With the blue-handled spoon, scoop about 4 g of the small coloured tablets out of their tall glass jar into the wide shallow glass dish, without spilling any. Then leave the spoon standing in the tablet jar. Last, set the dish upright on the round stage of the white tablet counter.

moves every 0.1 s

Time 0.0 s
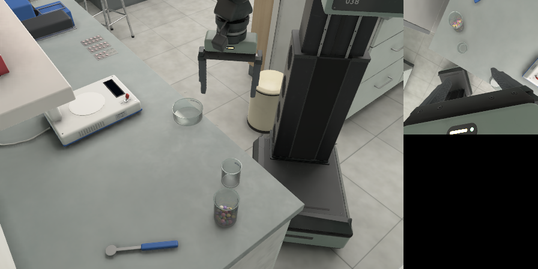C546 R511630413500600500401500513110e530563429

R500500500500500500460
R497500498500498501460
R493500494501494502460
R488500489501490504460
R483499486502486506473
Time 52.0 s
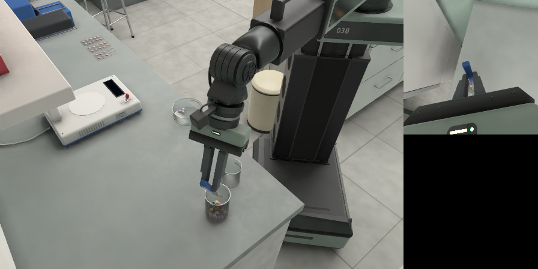C546 R499648355484593468410500543015e526585398

R504483509486500507500
R504481508486500507500
R503483506488500506500
R502488505492500504500
R501494503496500502500
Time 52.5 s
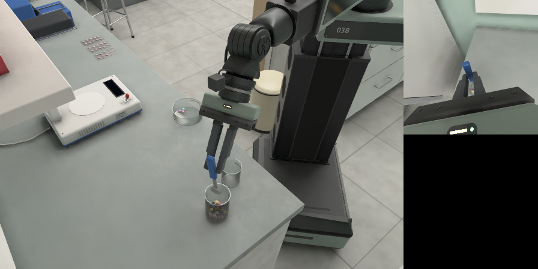C546 R500639360474580446410500544015e535585414

hold
R500499499
hold
R500500500
R500504500e500504500
R500511500e500512501
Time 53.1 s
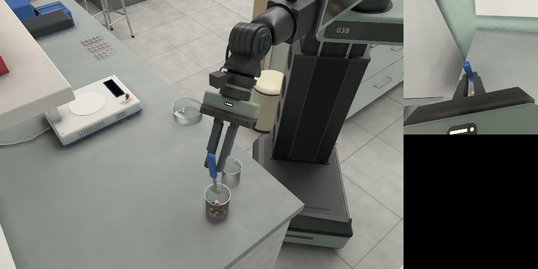C546 R501638360473579445410500544015e536586415

R500519500e500518500
R500525500e499521498
R500528500e498522497
R500526500e499522498
R500525500e500522499
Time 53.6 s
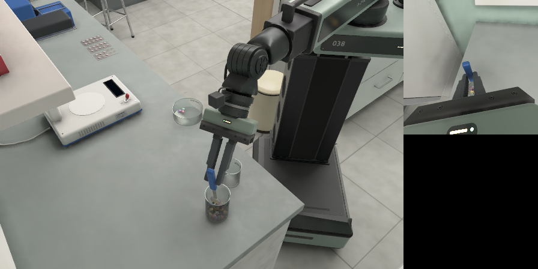C546 R501651360474580446410500544015e535597414

R500525501e500521500
R501524500e500521500
R501522500e501522501
R500517500e502520503
Re501511503
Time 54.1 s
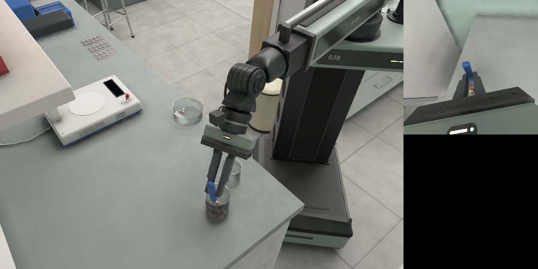C546 R501662360473579445410500544015e536609415

R500502500
hold
hold
hold
hold
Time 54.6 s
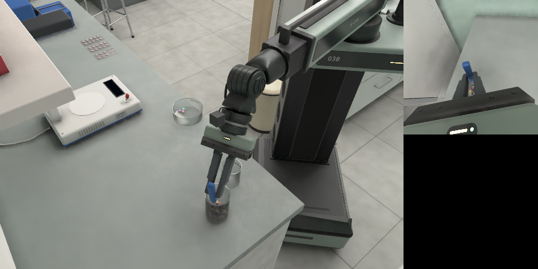C546 R501663360473579445410500544015e536610415

R500500500
R500498500
hold
hold
hold
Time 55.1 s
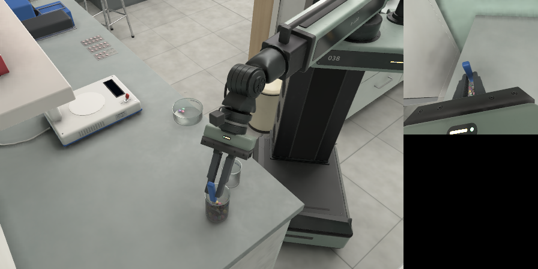C546 R501662360473579445410500544015e536609415

hold
hold
R500500501
R501501502
R501501502501500499500
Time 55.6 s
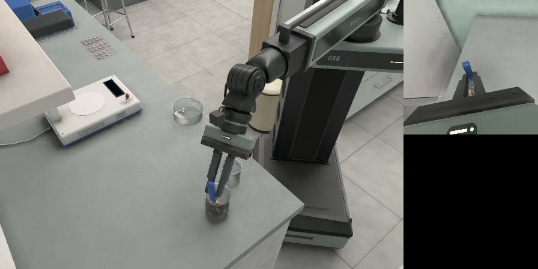C546 R501662360473579445410500544015e536609415

hold
hold
hold
hold
R500499500
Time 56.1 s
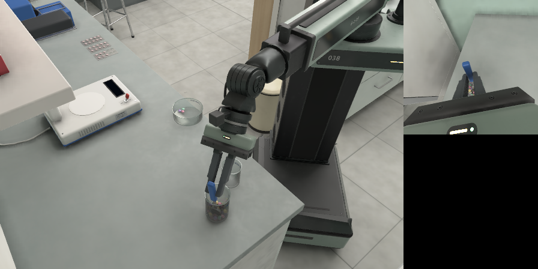C546 R501662361474580446410500544015e535609415

R500497500
hold
hold
hold
hold
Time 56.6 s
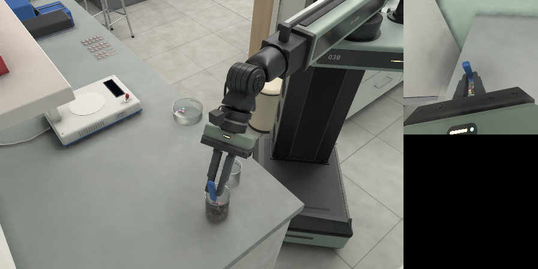C546 R501662361474580446410500544015e535608415

hold
R501502500501501500500
R501505500503501499500
hold
hold
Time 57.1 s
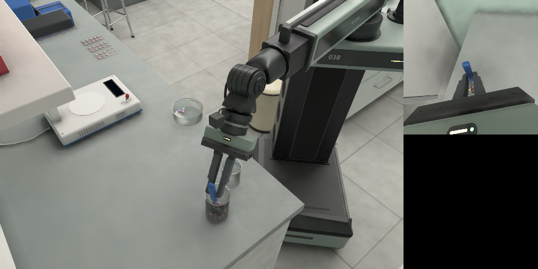C546 R501663360474582448410500544015e535608413

hold
hold
R500500500
R500498500
R500496500
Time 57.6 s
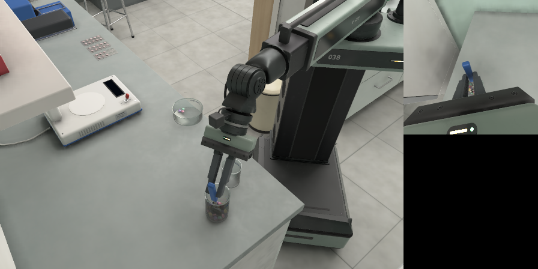C546 R501663361474582448410500544015e535608414

hold
hold
hold
hold
hold
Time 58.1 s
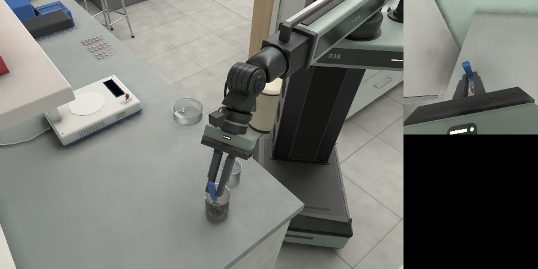C546 R501662361474582448410500544015e535607414

R500503500502499499500
R500505501504499498500
R500504501
hold
R500500500
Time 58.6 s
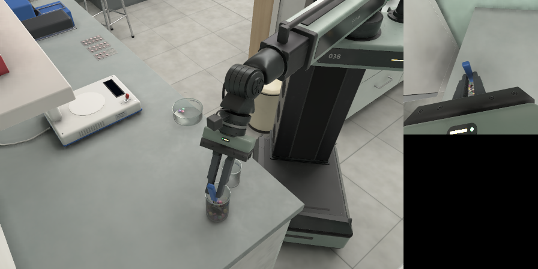C546 R501663361476584451410500544015e534607412

hold
hold
R500499500
R500497500
R500496500
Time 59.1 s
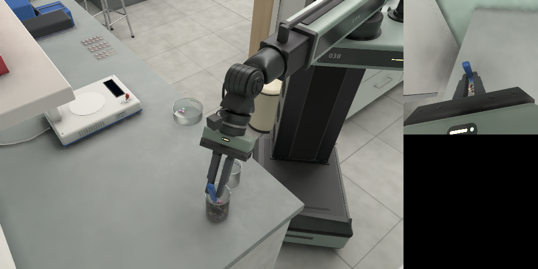C546 R501663361476584451410500544015e534607412

hold
hold
hold
hold
hold
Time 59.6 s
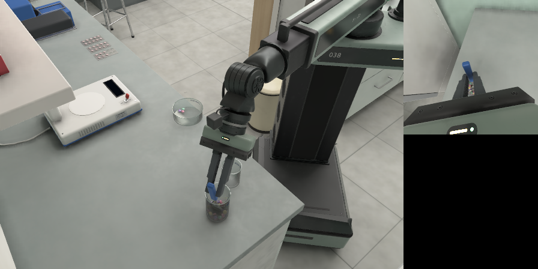C546 R501662361476584451410500544015e534606412

R501502501502500499500
R501505501504501498500
R501504501
hold
hold
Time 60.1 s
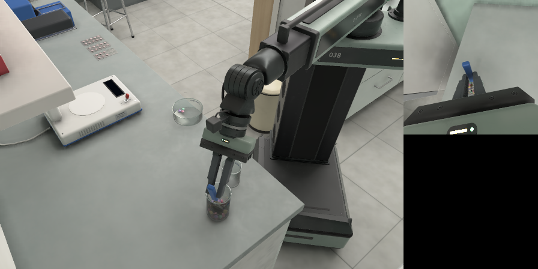C546 R501664361477586454410500544015e534606410

R500500500
hold
R500499500
R500498500
R500497500
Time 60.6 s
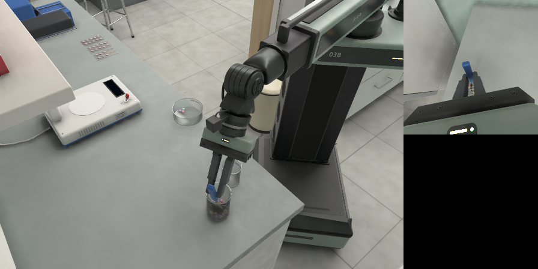C546 R501663361477586454410500544015e533606410

hold
hold
hold
hold
hold
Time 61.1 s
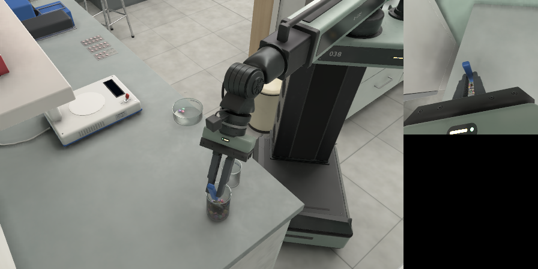C546 R501663361477586454410500544015e533605410

R501502501502500499500
R501504502503499498500
hold
R500501501501500499500
hold
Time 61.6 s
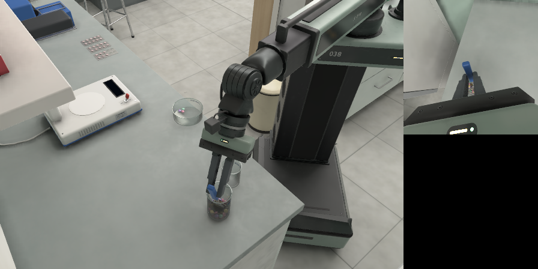C546 R502664361479587456410500544015e532605409

hold
hold
R500498500
R500497500
R500497500
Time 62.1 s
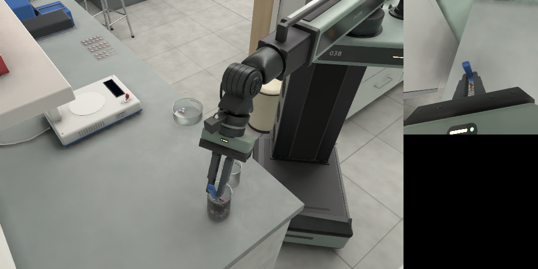C546 R502663362479588457410500544015e532604409

hold
hold
hold
hold
hold
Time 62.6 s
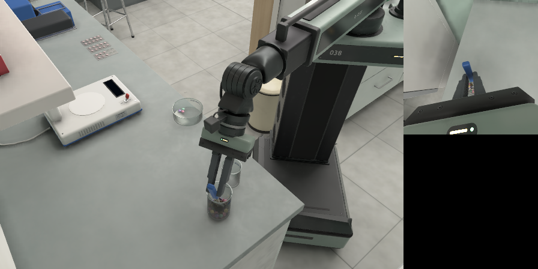C546 R502663362479588457410500544015e532604409

R501502500502500500500
R501503501503500500500
R501503501503500499500
R501503501
R501502500502500499500
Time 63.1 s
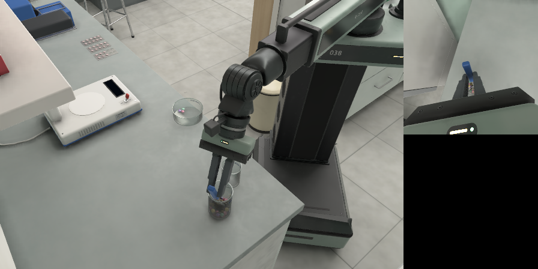C546 R502664362480589460410499544015e532604407

hold
hold
hold
hold
R500499500
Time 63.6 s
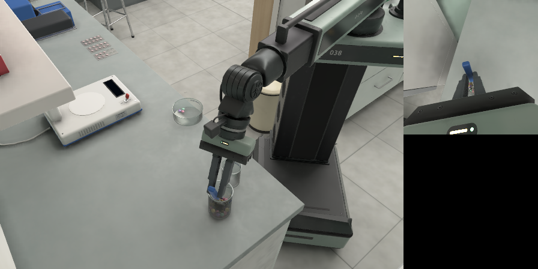C546 R502664362480590461410499544015e532604407

R500497500
hold
hold
hold
hold
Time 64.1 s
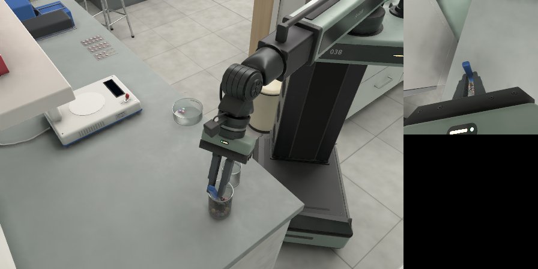C546 R502664362480590461410499544015e532603407

hold
R501501501500500499500
R501502502501500498500
R501503502502500498500
R502503502502500499500
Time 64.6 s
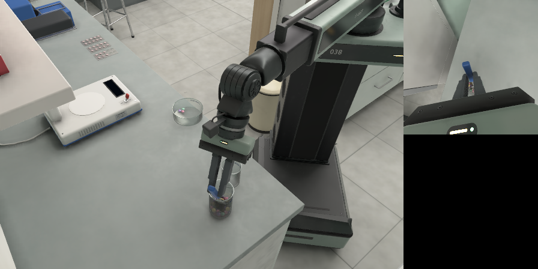C546 R502664362482591462410500544015e531603406

hold
R501501501501500500500
R500500500
hold
hold
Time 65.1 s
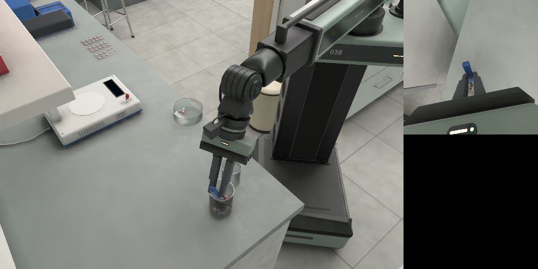C546 R503665363482591463410500544015e531604406

R500498500
R500492500e499492500
R500486500e499487500
R500486500e500486500
R500492500e500493500
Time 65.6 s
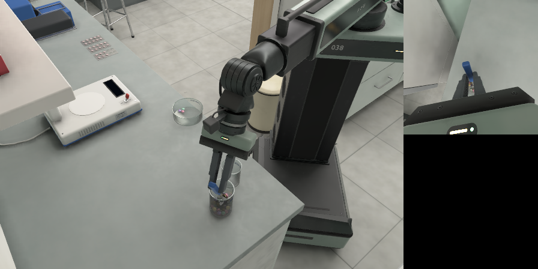C546 R503660362482591463410500544015e531599406

hold
hold
hold
hold
hold
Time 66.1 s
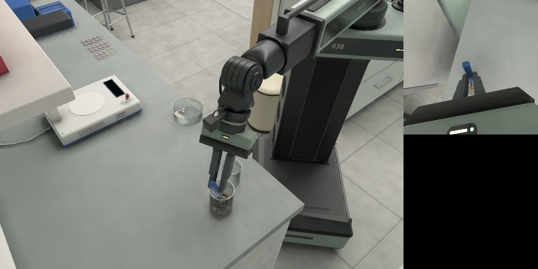C546 R503660362482591463410500544015e531598406

R500502499502500499500
R499504498504500498500
R499505498506500497500
R499505498506500497500
R499504498505500497500
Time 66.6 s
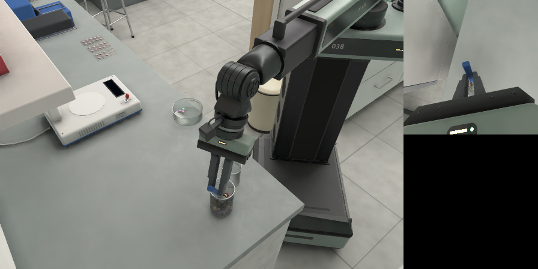C546 R502662361485594470410500544015e528598400

R499503498504500498500
hold
hold
R500500501
hold
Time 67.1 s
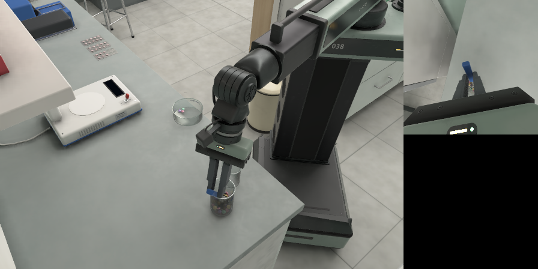C546 R502663361487596473410500544015e527598398

hold
R500499500
R500494500e500495499
R500491500e499491499
R500492500e499492499
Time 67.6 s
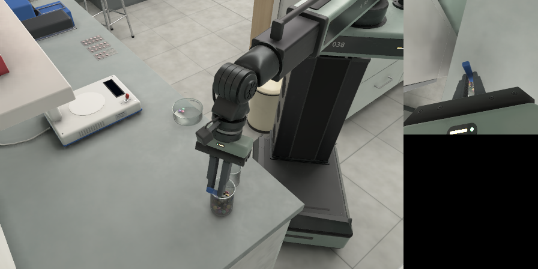C546 R502660361487596473410500544015e527596398

hold
hold
hold
hold
hold
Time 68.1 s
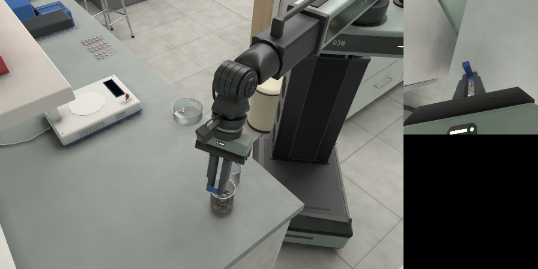C546 R502660361487596473410500544015e527596398

R499503498504500498500
R498505496508500496500
R498506494510500495500
R498505494510500495500
R497503494509501495500
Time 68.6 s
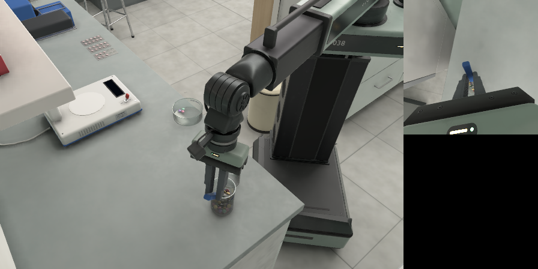C546 R501662359493599487410500544015e521596387

R497502494508500495500
R498501495508500496500
R499501496507500497500
R499500498
hold
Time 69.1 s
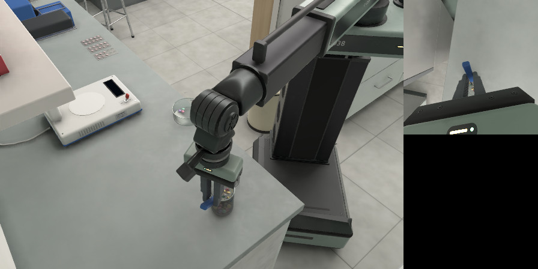C546 R500663356500600499410500544015e516596376

hold
hold
hold
R499499498504500498500
R498499496507500497500
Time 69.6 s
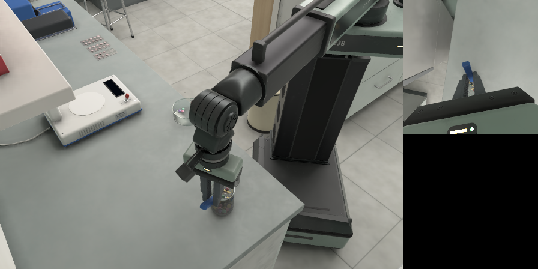C546 R500663356501600501410500544015e515596375

R497499494508500497500
R498499495508500496500
R498498496507500496500
R498497496507500497500
R499496496506500497500
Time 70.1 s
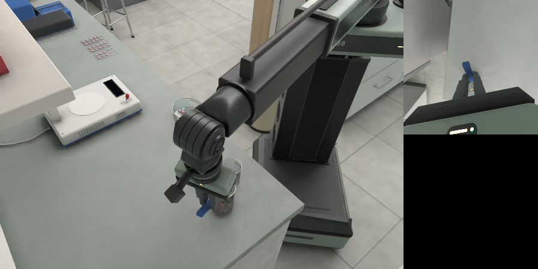C546 R499662354507599514410500544015e509596363

R499497497505500497500
R499498499
hold
hold
hold
